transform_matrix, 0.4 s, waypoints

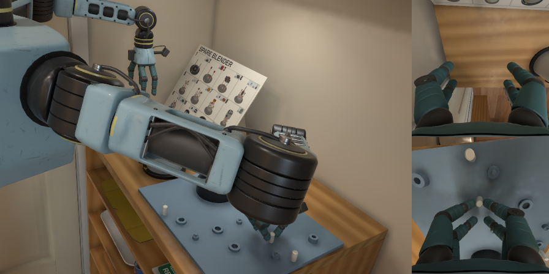R 428 -385 34, 0 0 -100, -93 36 0, 11, tips 18 -15 131, 19 12 131, -19 14 131, -19 -13 131. L 584 233 160, 0 0 -100, -31 -95 0, 91, tips 18 53 131, 19 -54 131, -19 -53 131, -19 53 131. Base. Camera -208 -672 577, 71 55 -44, 65 -75 10
right matrix: -0.359 -0.933 -0.002 0.428 -0.933 0.359 0.000 -0.385 0.000 0.002 -1.000 0.034; gripper: 0.011; thumb: 0.018 -0.015 0.131; index: 0.019 0.012 0.131; middle: -0.019 0.014 0.131; ring: -0.019 -0.013 0.131
left matrix: 0.951 -0.309 -0.003 0.584 -0.309 -0.951 -0.004 0.233 -0.002 0.004 -1.000 0.160; gripper: 0.091; thumb: 0.018 0.053 0.131; index: 0.019 -0.054 0.131; middle: -0.019 -0.053 0.131; ring: -0.019 0.053 0.131
base: 0.000 0.000 0.000

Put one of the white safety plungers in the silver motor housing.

right gripper: 0.010; thumb: 0.018 -0.016 0.131; index: 0.019 0.011 0.131; middle: -0.019 0.008 0.131; ring: -0.019 -0.005 0.131
left matrix: 0.951 -0.309 -0.003 0.584 -0.309 -0.951 -0.003 0.233 -0.002 0.004 -1.000 0.160; middle: -0.019 -0.053 0.132; ring: -0.019 0.053 0.132
